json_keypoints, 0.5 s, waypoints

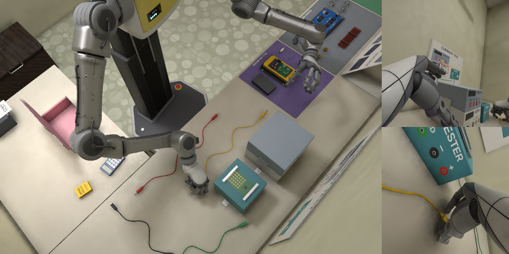R 529 -403 5, -3 -45 -89, 99 -13 3, 10, tips 17 32 122, 18 70 123, 7 47 80, -11 43 71. L 650 156 167, -10 -95 -30, -68 29 -67, 104, tips 9 10 133, 25 -112 135, 6 -113 135, -11 -113 131. Camera 758 -590 1234, -30 30 -91, 81 59 -7
{"right": {"points": [533.1, -348.3, 112.1, 514.1, -400.8, 4.8, 544.2, -404.7, 5.7], "thumb": [16.7, 32.1, 121.8], "index": [18.0, 69.9, 123.4], "middle": [6.8, 47.4, 80.3], "ring": [-11.0, 43.4, 71.2]}, "left": {"points": [662.3, 270.1, 203.4, 608.3, 174.2, 125.3, 692.7, 138.7, 208.5], "thumb": [8.8, 9.9, 133.1], "index": [24.9, -112.4, 134.9], "middle": [6.5, -112.6, 135.3], "ring": [-11.4, -113.2, 131.3]}}

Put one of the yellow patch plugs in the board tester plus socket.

{"right": {"points": [532.0, -348.2, 107.4, 517.3, -401.6, 0.3, 539.1, -404.2, 0.9], "thumb": [18.0, 38.3, 121.7], "index": [18.6, 64.0, 123.4], "middle": [7.4, 46.7, 80.1], "ring": [-11.0, 43.0, 70.9]}, "left": {"points": [664.0, 268.8, 203.3, 609.8, 173.0, 125.2, 694.3, 137.4, 208.2], "middle": [6.5, -112.5, 135.3]}}
